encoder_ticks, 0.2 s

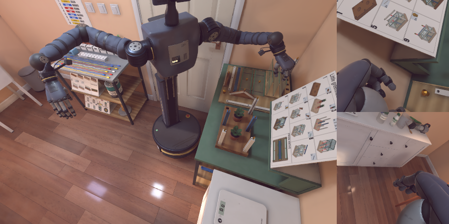R joints 75 144 -74 105 127 -65 -42, 160 -620 358, 0 0 -100, 100 0 0, 96, tips 15 -12 123, 21 106 124, 4 106 125, -13 107 122, -28 104 102. L joints -20 60 37 118 58 -72 3, 442 500 245, 11 16 -98, -99 5 -11, 19, tips 15 -23 124, 15 -71 125, 6 -43 74, -10 -40 66, -22 -39 59. Torso joints 774. Base. Camera 835 -378 913, -58 22 -79, 44 89 -8
2904,3691,1211,3240,3496,1303,1572,96,15,-12,123,21,106,124,4,106,125,-13,107,122,-28,104,102,1819,2735,2470,3396,2705,1227,2083,19,15,-23,124,15,-71,125,6,-43,74,-10,-40,66,-22,-39,59,774,0,0,2048

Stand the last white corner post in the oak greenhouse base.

2904,3691,1211,3241,3495,1304,1572,96,15,-12,123,21,106,124,4,106,125,-13,107,122,-28,104,102,1807,2706,2536,3337,2695,1213,2064,19,15,-23,124,16,-70,125,6,-43,73,-10,-40,66,-22,-39,59,774,0,0,2048
